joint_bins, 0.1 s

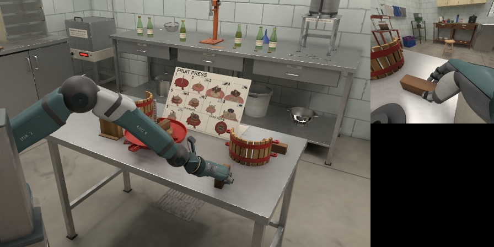R joints 98 51 87 -10 55, -8 -730 37, 43 -48 -77, -75 -66 -1, 27, tips 15 23 125, 21 66 126, 4 65 126. Torso joints 518. Base. Camera -787 -196 716, 80 -40 -44, -44 -90 1

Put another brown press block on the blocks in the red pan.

128 128 128 128 128 29 129 136 126 127 123 126 128 125 127 128 128 128 128
